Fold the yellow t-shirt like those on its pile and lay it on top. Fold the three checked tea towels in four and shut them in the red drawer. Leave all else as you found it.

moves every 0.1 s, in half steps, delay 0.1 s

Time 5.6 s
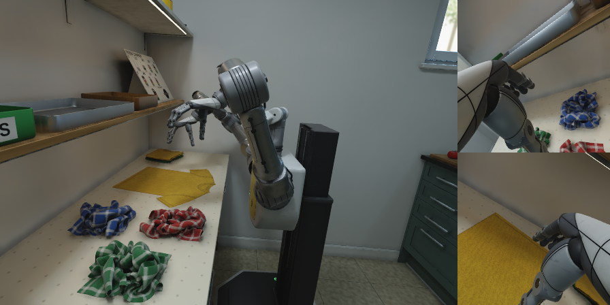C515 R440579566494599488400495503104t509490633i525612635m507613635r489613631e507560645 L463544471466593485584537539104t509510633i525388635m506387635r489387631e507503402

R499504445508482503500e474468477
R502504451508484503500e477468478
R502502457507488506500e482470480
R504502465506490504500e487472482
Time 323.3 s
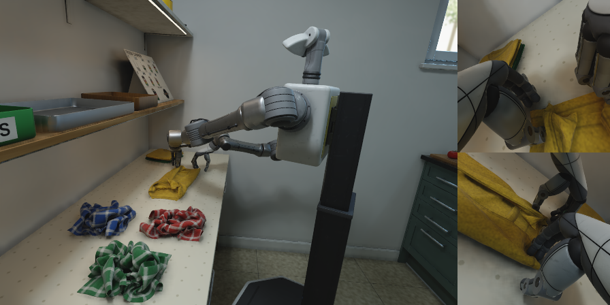C515 R464625604497600500402497518039t514523634i525578635m507579635r489579632e577591611 L429625609499600504517504402041t514478634i525420635m507420636r489420632e471552506

Ri500501501
hold
Rt500499500
hold
Rt500503500i500496500m499497500r500496500 Lt501496500i500503500m500504500r500504499
Rt501507500i500493500m499494500r500493500 Lt501493500i500507500m500507500r500508499
R503504497t502510500i500490499m500491500r500490500 Lt502489500i500510500m500510500r500510500
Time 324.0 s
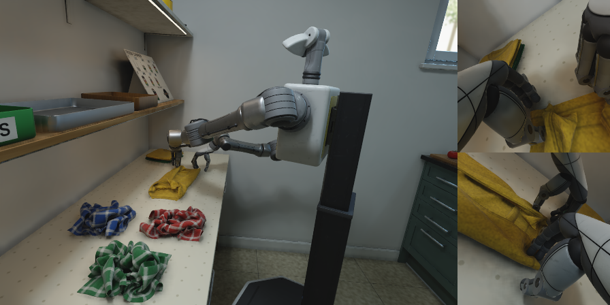C515 R464625604497600500402497518038t514523634i525577636m506578635r489577632e577591611 L429625609499600504517504402039t514477635i525422636m507422636r489422631e471552506

Rt502512500i500488499m500489500r500489500 L503502497t502487500i500511500m500511500r500511500
Rt502513500i500493500m500489500r500494500 Lt500499499i500511500m500511500r500511500
Rt502513500i500495500m500495500r500494500 Li500506500m500506500r500505500
Rt502509499i500496500m500496500 Lt501492498i500503499m500502499r500505500
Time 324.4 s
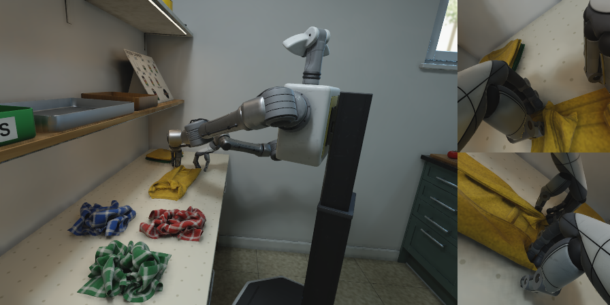C515 R465625604497600500402497518021t515528636i525566636m506565635r489566632e577591611 L429625608499600504517504402020t515472635i525435636m507436636r489436631e471552506

R499504498t502510498i500498500m500499500r500496500 Lt503476494i499508496m500503497
Rt502514497i500496499m500497499r500495499 L503502497t504463487i498515493m499507496r500503500
R498502496t502516496i499494498m500497499r500495500 Lt504464484i497517493m499509496
Rt502519494i499492497m500495498r500496500 L503498497t503473487r500502500
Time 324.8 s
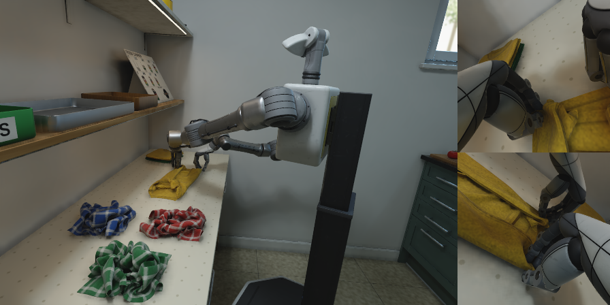C515 R464625604497600500402497518008t516537634i525562635m506562635r489560631e577591611 L429626609500600504517504402000t518456631i525441633m506439633r489439631e471553506

Rt501512496i499494498 L504500494t503474487m500507497
R503502497t500507497m500497499 Lt502476489m500507498r500503500
R501504497t500506498i499496499r500499500 Lt502480491i499514495m500506498r500503500
R501506497t500505499 L503500497t501483494i499512496m500505499
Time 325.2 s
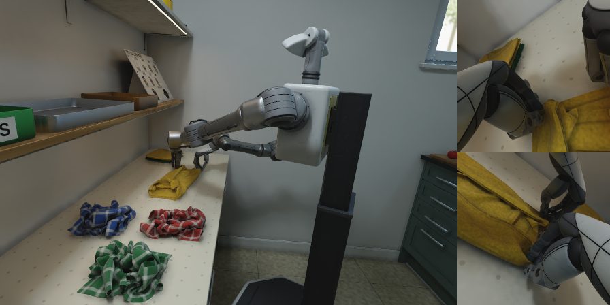C515 R464625604496600500402496518000t518544632i525560634m506560634r489557632e577591611 L429626609499600504517504402000t518455631i523440634m506441634r489442631e471553506

Rt500504499i500497499m500498500 Lt501487495i499511497r500502500
Rt500503499i500498499 L505502496t500490496i499509497m500503499
Rt500501500i500498500r500499500 Lt500493498i500507498m500503499r500502500
Rt499500500i500499500m500499500 Lt500496500i500505499m500502500
Rt499499500 Lt499499500i500503499m500501500
Lt499500500
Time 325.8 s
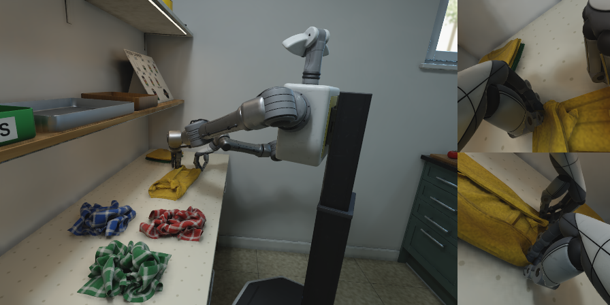C515 R464625604496600500402496518001t517543633i525559635m507560635r489556632e577591611 L429625609499600504517505402000t518456633i525440635m506441635r489445631e471553506

Rt500499500i500501500 Lt499501500i500503499m500501500r500501500
L505502496t499502501i500502500
Rt500499501i500501501
R504504498t500500501i500500501 Lt499502501
L504502494t499503501i499501499
Rr500499500
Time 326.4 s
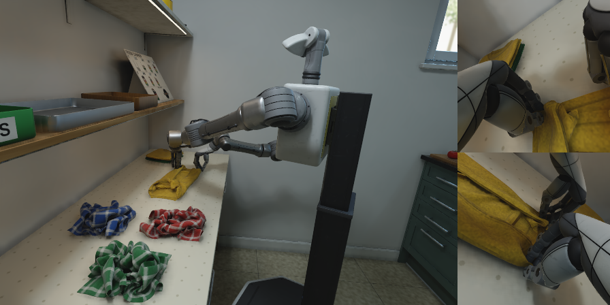C515 R464625604496600500402496518001t517542634i524559635m507560635r489556632e577591611 L429625609499600504517504402000t517457633i525440636m506441635r489446631e471553506

Rm500499500r500498500
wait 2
Rt501507498i500496499m500497499 Lt500496499i499505499m500502499
Rt502520492i498489496m499493497 Lt501484494i498512496m500506498
Rt504532484i497482492m499490495 Lt503472486i497519491m500510495
Rt504535481i496479490m499488494 Lt504467482i496522489m500511494
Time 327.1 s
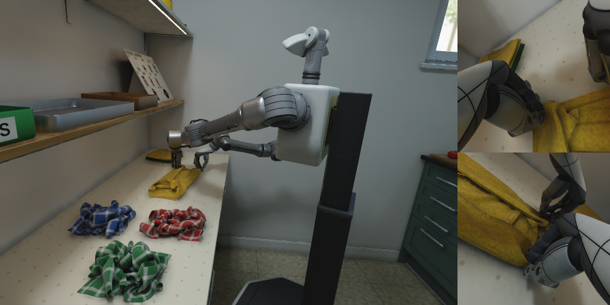C515 R464625604496600500402496518000t517544634i525559635m506559635r489554632e577591611 L429625609499600504517504402000t518456633i524441635m506442635r489446631e471553506

Rt504534481 Lt504467482
Rt504534482r500499500 Lt504468483i494521490r500501500
Rt504532482 Lt504468483m498512494
Rt504532482 Lt504468483i494522490
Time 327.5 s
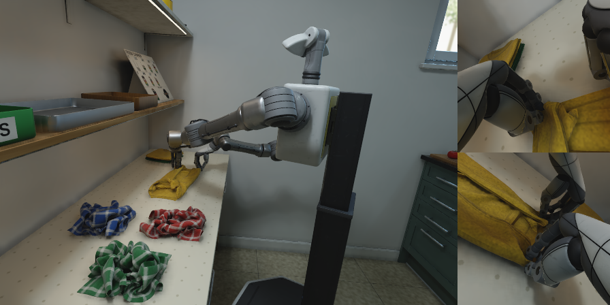C515 R464625604496600500402496518000t518547633i526558635m506556634r489554632e577591611 L429626609499600504517504402000t518455632i527441635m508441635r489446631e471553506

Rt504532482 Lt504467483
Rt504532482 Lt504468483r500501500
Rt504532482 Lt504468483i496524489m500510495
Rt504532482 Lt504468482
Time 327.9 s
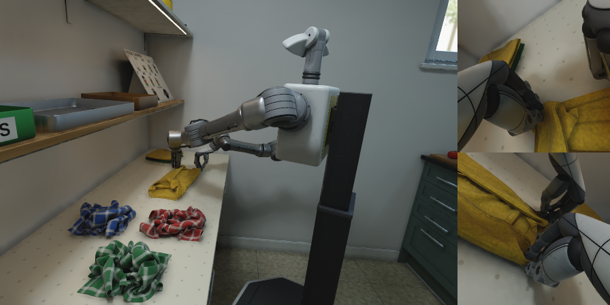C515 R464625604496600501402496518000t518547633i526558635m506556634r489553632e577591611 L429626609499600504517504402000t518454632i524440636m506444634r489448631e471553506

R500502496t504532482 L503498497t504467483
R500494496500500500500t504532482 L502490495503500501500t504467483
R499484494501500502500t504532482 L503478492505500502500t504467483m499511495
R499470492502500504500t504532482 L501466488506500504500t504467482i495525488r500501500
R499460492502500504500t504532482 L502458486509502505500t504467482
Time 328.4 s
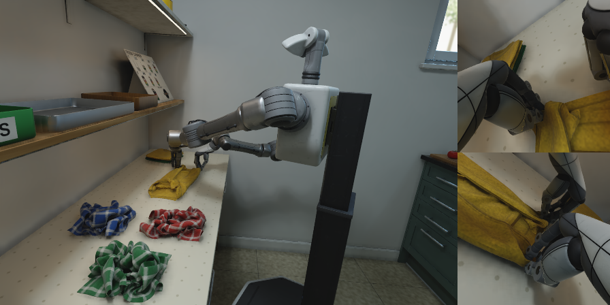C515 R464624604496600500402496518000t518547632i527558635m506555633r489553632e577591611 L429624609499600506517506402000t518454633i525440636m506443635r489448631e468553503

R499456489501500506500t504532482 L503456483513502505500t504467482
R499456487501500508500t504532482 L501456482518500505500t504467482
R500460485501500508500t504532482 L500462480518500505500t504468482
R500468485503500507500t504532482 L500468480515500504500t504468482
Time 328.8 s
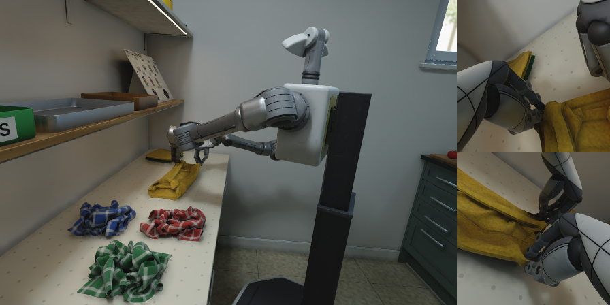C515 R463616602491600501402491518000t518548632i527558635m506555633r489553632e577590612 L429615606494599515516516403000t518453633i526440636m504445635r489449631e461555491

R500476487502500505500t504532482 L501476484512502501500t504468482
R500484491t504532482 L501484488509502500500t504468482
Rt504532482i494479490 Lt504468482
Rt504532482 Lt504468482
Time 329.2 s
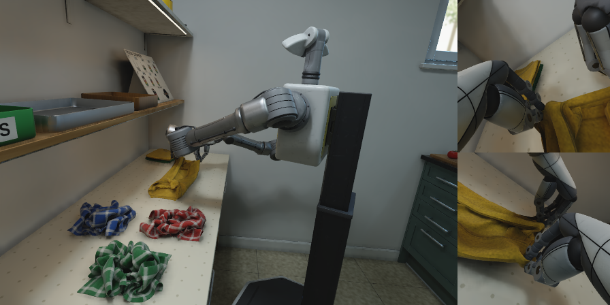C515 R463610600487599503402487518000t518548632i527558635m506555633r489553632e577591611 L428609604492597524515525404000t518453633i526440636m504445635r489449631e459557483

R501498497t504532482 Lt504468482
Rt504532482r500499500 Lt504468482
Rt504531482 Lt504468482
Rt504531482 Lt504468482
Rt504531482 L502498499t504468482
